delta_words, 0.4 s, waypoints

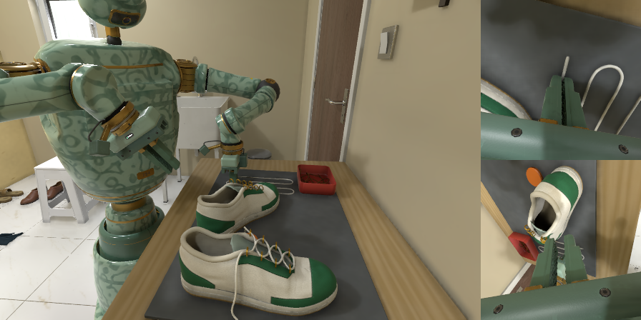R -151 216 510, 54 81 23, -84 54 10, 11. L -21 386 727, 3 100 -1, 16 0 99, 2. Base. Camera 406, 0 37 93, 100 0 0

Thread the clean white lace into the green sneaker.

R right 3 down 2 away 3 tipaway 0 L up 5 tipaway 0 close 2 B500500500
